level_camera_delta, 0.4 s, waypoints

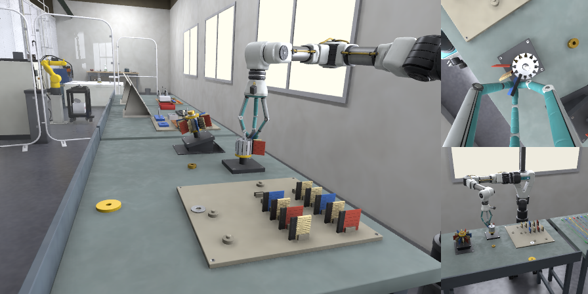R 124 236 1054, -1 100 -5, -73 2 68, 2, tips 0 -8 199, 4 5 199, -6 5 199. Base. Camera 1179, 1 25 97, 100 -4 0

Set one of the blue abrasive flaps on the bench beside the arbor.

R500481498500500500514t500492500i509504500m493503500 B500500500
